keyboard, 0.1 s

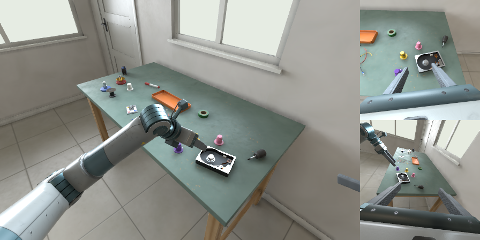R 448 366 291, -41 40 82, 86 -12 49, 128. L 54 496 507, 47 77 44, 77 -10 -63, 80. Camera 633, 0 60 80, 100 0 0

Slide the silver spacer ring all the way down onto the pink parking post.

L> d18 f7 w3 k1 q1 j3
